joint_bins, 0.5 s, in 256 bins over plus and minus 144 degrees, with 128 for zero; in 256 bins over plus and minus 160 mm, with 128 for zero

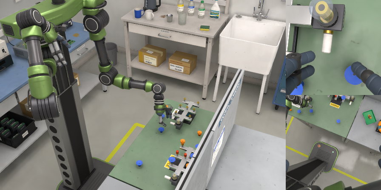R joints 48 81 143 -27 94 -6, 233 -232 1605, 32 22 -92, 47 -88 -5, 126, tips 0 -75 146, 12 74 147, -12 74 147. L joints 7 0 93 30 -82 75, 527 243 933, 29 21 -94, 3 -98 -21, 52, tips 0 35 145, 12 -34 146, -12 -35 146. Torso joints 812. Base. Camera 1125 -1133 2285, -39 70 -61, 88 47 -3

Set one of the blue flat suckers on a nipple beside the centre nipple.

128 128 128 128 128 128 255 128 128 128 128 128 128 128 128 128 123 116 131 132 153 116 107 128 128 128 128 128 128 128 128 128 128 128 128 128
